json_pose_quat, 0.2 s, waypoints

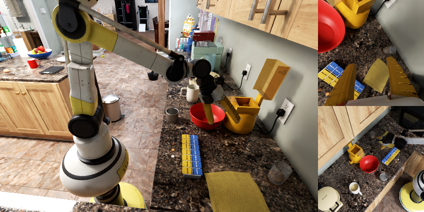R 616 66 193, 50 -14 -85, 73 -46 51, 92. Camera 400 -488 627, -10 83 -55, 99 11 -1
{"arm": {"position": [0.616, 0.066, 0.193], "rotation": [0.194, 0.833, 0.482, 0.191], "gripper": 0.092}}

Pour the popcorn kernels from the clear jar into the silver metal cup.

{"arm": {"position": [0.661, 0.035, 0.178], "rotation": [0.142, 0.866, 0.425, 0.221]}}
